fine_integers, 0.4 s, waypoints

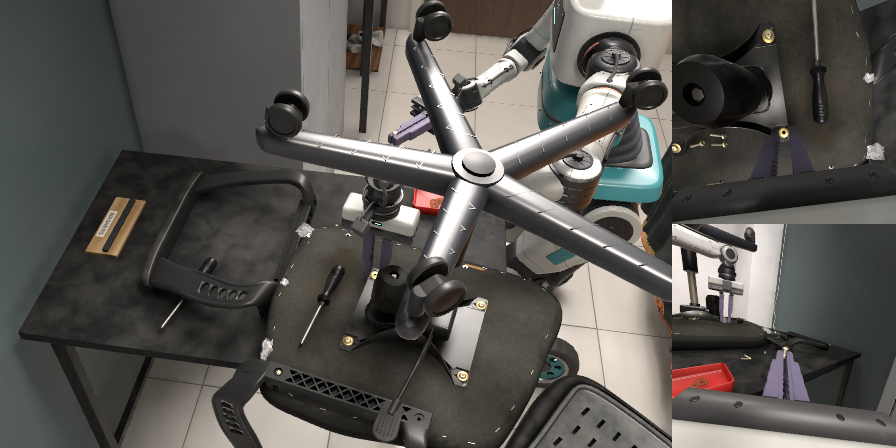R 453 168 827, 59 81 0, 81 -59 0, 4. L 428 590 842, 0 0 -100, 99 -13 0, 18. Base. Camera 338 1448 1845, 13 -69 -72, -98 -21 2
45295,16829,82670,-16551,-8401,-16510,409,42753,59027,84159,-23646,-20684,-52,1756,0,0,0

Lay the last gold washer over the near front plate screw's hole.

45024,18878,82690,-16340,-8612,-16306,0,42761,59023,83973,-23647,-20684,-50,2756,-2,2,2
